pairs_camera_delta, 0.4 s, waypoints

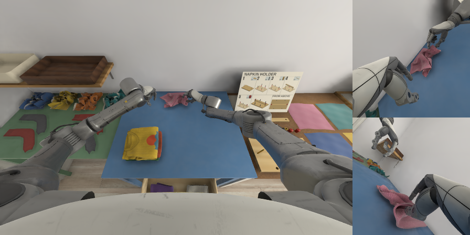R 69 -146 924, -56 11 82, -60 -73 -31, 10, tips 16 32 134, 17 69 135, 7 47 80, -11 43 71. L -161 -108 791, 1 56 83, -42 76 -50, 23, tips 14 -23 134, 17 -78 135, 7 -47 80, -11 -44 71. Base. Head 0 54. Camera 1501, 0 -58 -81

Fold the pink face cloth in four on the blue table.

R: position x=+0 y=+0 z=+0 grip=-4 thumb thumb_x=+0 thumb_y=+1 thumb_z=+1 index index_x=-1 index_y=+0 index_z=+1 middle middle_x=+0 middle_y=+0 middle_z=+0 ring ring_x=+0 ring_y=+0 ring_z=+1 | L: position x=+0 y=+0 z=+0 grip=-1 thumb thumb_x=+0 thumb_y=+0 thumb_z=+0 index index_x=+0 index_y=+0 index_z=+0 middle middle_x=+0 middle_y=+0 middle_z=-1 ring ring_x=+0 ring_y=+0 ring_z=-1 | base forward=+0 left=+0 turn_left=+0.0
